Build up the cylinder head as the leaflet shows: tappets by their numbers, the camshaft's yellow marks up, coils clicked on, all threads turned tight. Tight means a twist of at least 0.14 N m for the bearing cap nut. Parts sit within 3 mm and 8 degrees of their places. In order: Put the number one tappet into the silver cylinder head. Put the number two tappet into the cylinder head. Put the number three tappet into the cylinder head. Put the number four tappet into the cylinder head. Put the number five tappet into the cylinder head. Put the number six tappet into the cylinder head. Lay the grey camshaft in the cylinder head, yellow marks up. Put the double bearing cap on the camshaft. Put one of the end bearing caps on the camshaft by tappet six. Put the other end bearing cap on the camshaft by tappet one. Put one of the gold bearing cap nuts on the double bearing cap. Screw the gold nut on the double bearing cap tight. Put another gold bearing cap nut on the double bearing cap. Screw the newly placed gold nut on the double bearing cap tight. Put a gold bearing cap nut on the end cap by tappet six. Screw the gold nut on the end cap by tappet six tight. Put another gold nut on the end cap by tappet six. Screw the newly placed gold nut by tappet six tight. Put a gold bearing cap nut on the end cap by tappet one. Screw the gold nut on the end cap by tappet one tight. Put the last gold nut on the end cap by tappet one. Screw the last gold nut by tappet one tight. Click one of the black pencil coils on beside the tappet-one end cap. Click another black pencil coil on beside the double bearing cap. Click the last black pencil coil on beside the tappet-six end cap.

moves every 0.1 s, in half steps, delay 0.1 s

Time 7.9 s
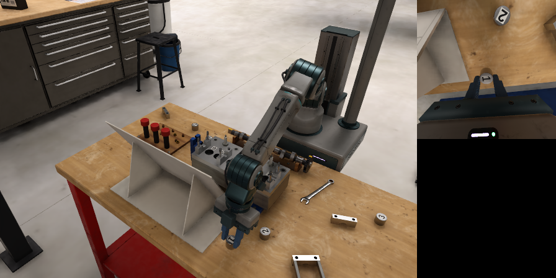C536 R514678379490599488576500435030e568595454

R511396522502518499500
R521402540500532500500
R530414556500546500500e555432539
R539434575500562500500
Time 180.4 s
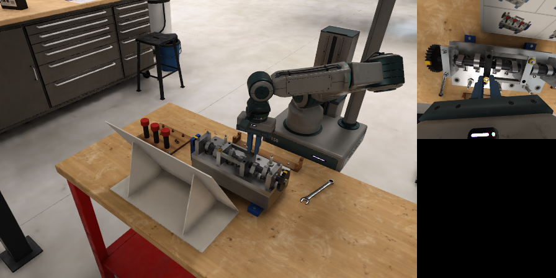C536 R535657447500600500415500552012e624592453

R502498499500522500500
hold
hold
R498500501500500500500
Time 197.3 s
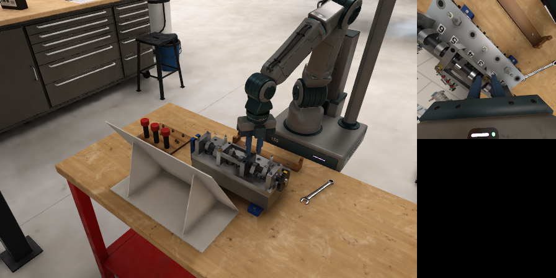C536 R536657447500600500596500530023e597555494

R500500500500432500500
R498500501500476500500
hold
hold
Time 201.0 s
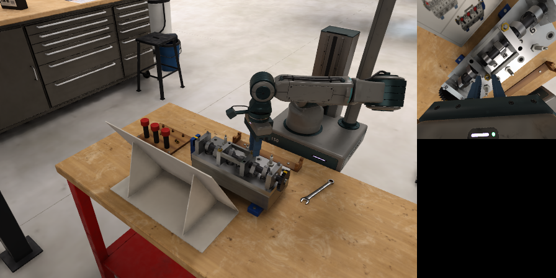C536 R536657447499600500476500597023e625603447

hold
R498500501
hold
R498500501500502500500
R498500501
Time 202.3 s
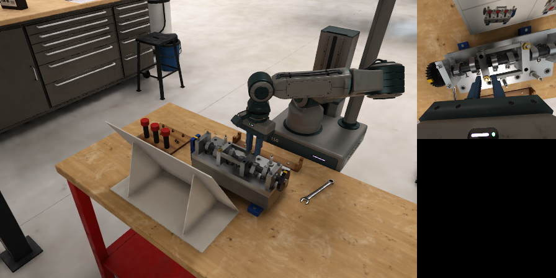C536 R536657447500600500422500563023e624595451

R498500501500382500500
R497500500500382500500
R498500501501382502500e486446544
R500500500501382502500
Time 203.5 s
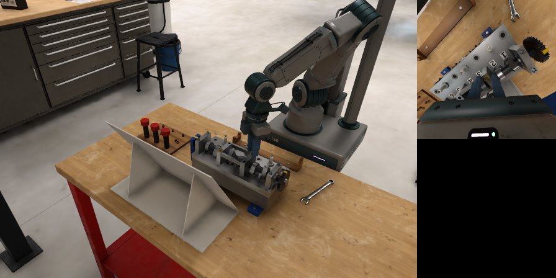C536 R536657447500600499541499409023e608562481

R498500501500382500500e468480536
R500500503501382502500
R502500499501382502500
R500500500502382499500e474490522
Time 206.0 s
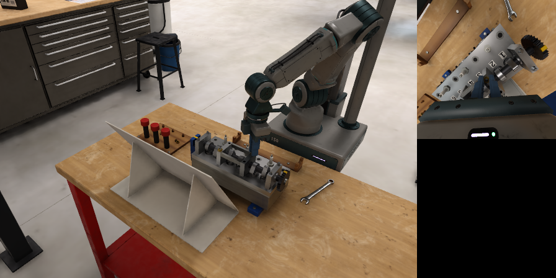C536 R536658447501600500513500401012e610563479

R496496501498618501500
R497496503501618502500
R497496503500618500500e530554447
R497496503500618500500
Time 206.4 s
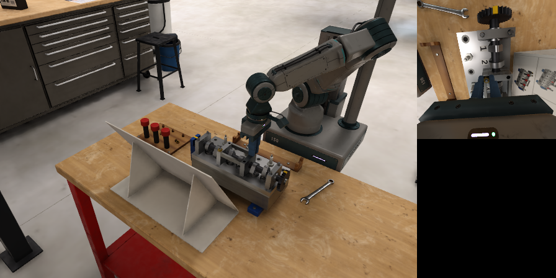C536 R536658447501600499431500428012e618573468

R498496504501618502500
R498496504501618502500
R498496504500612500500e516558457
R500496503500584500500
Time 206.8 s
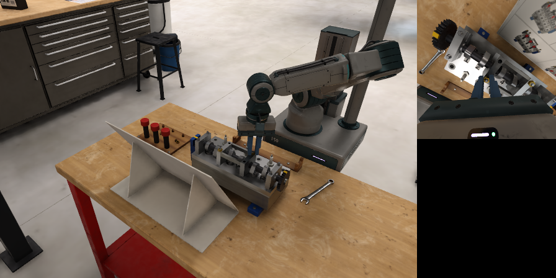C536 R536658447500600499400500507012e622584458

R500496503501554502500
R500496503500526500500
hold
R501496502500502500500
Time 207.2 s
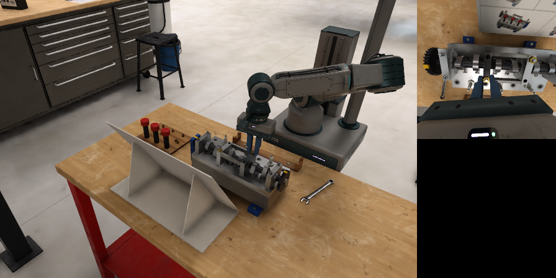C536 R535658447500600500413500549014e623591453

hold
R501496502500502500510
hold
hold
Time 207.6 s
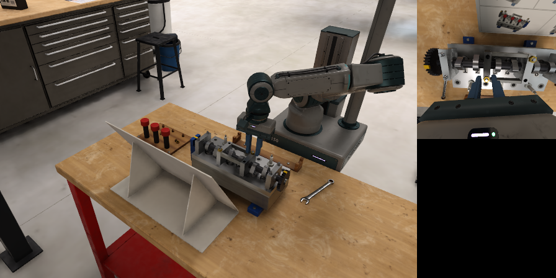C536 R536657447500600499413501550024e624591453

hold
hold
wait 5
R497470503
R491438508
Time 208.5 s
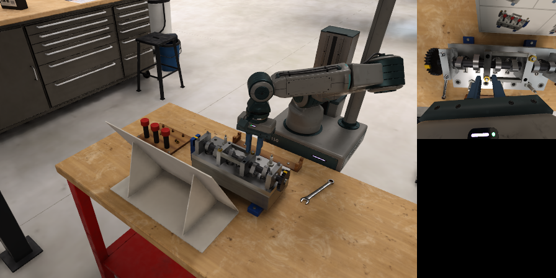C536 R536657447500600500413501550024e624591453

R474424525
R453428544500502500495
R434454561e436476506
R422484571500504500500
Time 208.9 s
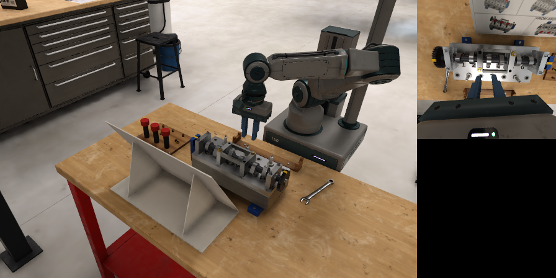C536 R530643452500600499413500550018e618584457

R417506572
R417514575500502500500
R417516575501502502500
R417518575501504502500e407504507
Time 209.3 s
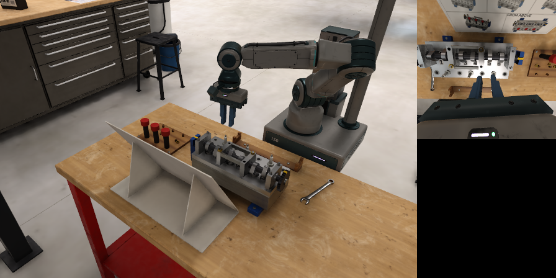C536 R513642468500600499415501552019e600581458

R417518575e404508509
R417518575500502500500e403508516
R417516575500502500500e403510523
R419516574500504500500e405514528
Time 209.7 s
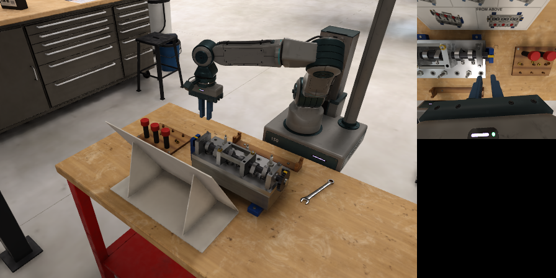C536 R494646484500600499416501554019e579582460

R419518574e406518532
R419518574501502502500e407522536
R417518575501504502500e408526541
R417518572e409530548
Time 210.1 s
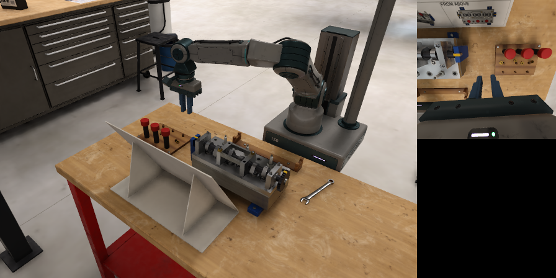C536 R476650501501600500417501555019e558586467

R417524572e413534552
R422534571498502501500e417540554
R429552565498504501500
R438570554
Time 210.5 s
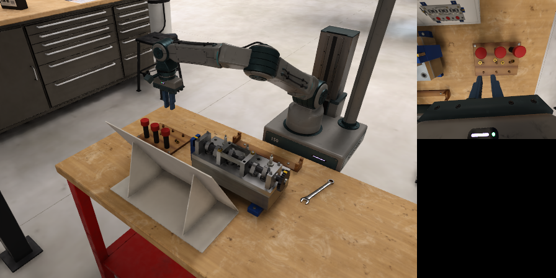C536 R459655517501600499418501557019e538593479

R454586538
R469594525501500502500
R484588512e475548498
R495572504
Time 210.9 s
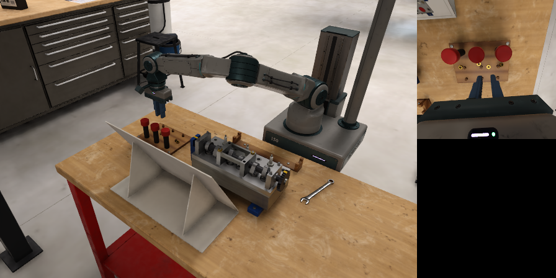C536 R448673526501600499419501558019e526604486

R498552501
R500532500
R500516500
hold
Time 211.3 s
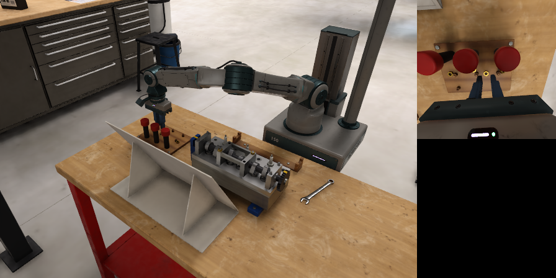C536 R447685527500600499419501558019e523610485

hold
hold
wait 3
R500518500
R500536500500498500500
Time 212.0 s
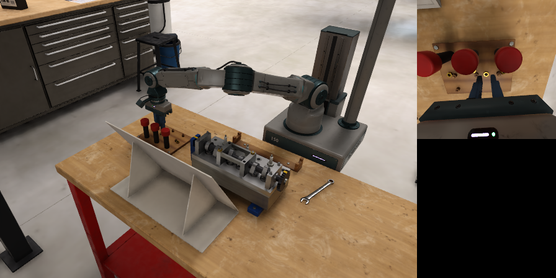C536 R447686527500600499419500558019e523610485

R500538500
R502526499
R502514499
hold
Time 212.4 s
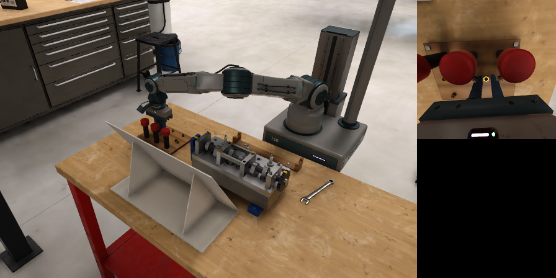C536 R447693527500600499418500557019e522613485

hold
R501500502500500500482
hold
hold
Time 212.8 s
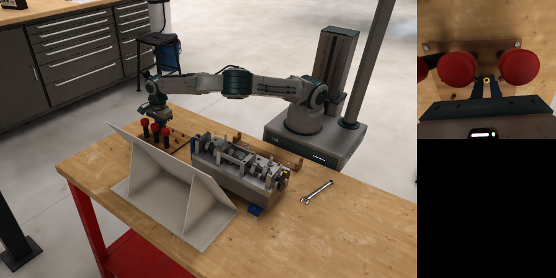C536 R447693527500600499418500557014e522614485

hold
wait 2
R500474500
R500446500500498500500e508480501
R503420497500492500500e516466500
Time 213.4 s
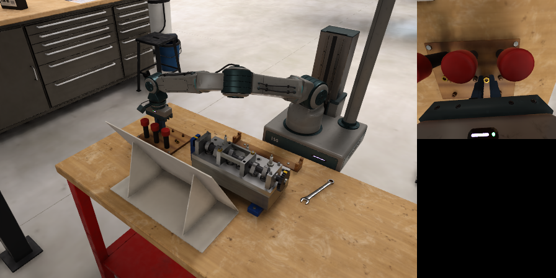C536 R447690527500600499418500557012e523612485

R506406492500482500500e521452503
R514402485500462500500e527444500
R521412479500444500500
R527432473502434499500
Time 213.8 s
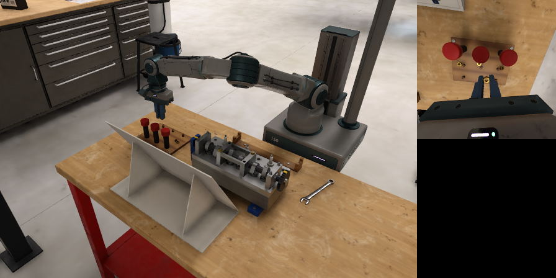C536 R450670525499600499408500539012e527603485

R529454472502428499500
R529470472500424497500
R527480471499424498500e533466492
R529488472500424500500
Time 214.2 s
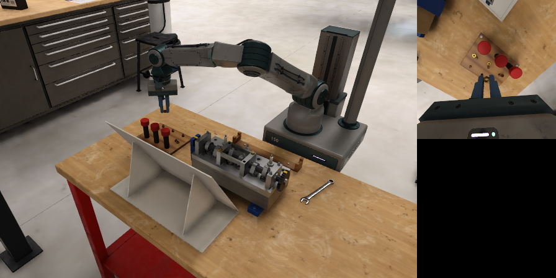C536 R456660519500600500401500484012e535592484

R529490472500424500500
R529490472502424499500
R529490472502424499500
R529490469500424500500e534468502
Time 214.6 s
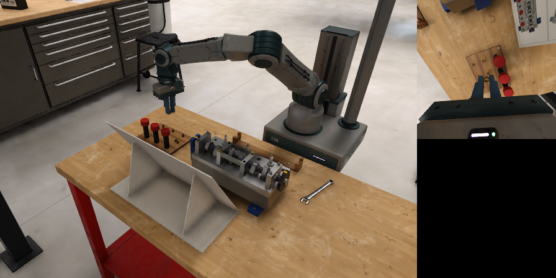C536 R462658512500600500426500433012e543584483

R527488471500424500500e532470504
R527490471502424499500e532470506
R529490472502424499500e532468512
R529490472500424500500e532468515
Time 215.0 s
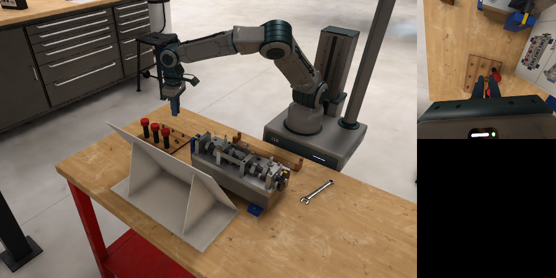C536 R468656506500600500475500403012e550577484

R529488472499424498500e530470516
R527490471500424497500
R529490472502426499500
R529490472500426500500
